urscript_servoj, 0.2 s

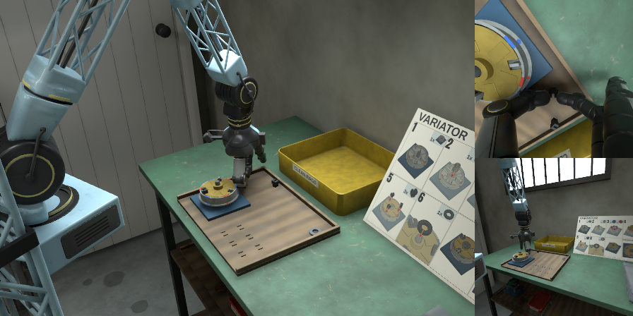R joints 25 32 11 125 -10 22 -33, 577 -132 29, 4 3 -100, 90 44 5, 10, tips 0 -18 157, 30 107 171, 0 15 159, -30 111 168. Torso joints 465. Camera -338 -911 759, 66 58 -48, 62 -78 -9
servoj([0.4391, 0.5544, 0.1973, 2.1756, -0.1690, 0.3901, -0.5681])
rq_move(239)
set_thumb([0.000, -0.018, 0.157])
set_index([0.030, 0.107, 0.171])
set_middle([0.000, 0.015, 0.159])
set_ring([-0.030, 0.111, 0.168])
set_torso([0.465])

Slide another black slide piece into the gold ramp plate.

servoj([0.4349, 0.4845, 0.1920, 2.1906, -0.1521, 0.4392, -0.5406])
rq_move(255)
set_thumb([0.000, -0.016, 0.156])
set_index([0.030, 0.109, 0.169])
set_middle([0.000, 0.011, 0.158])
set_ring([-0.030, 0.109, 0.169])
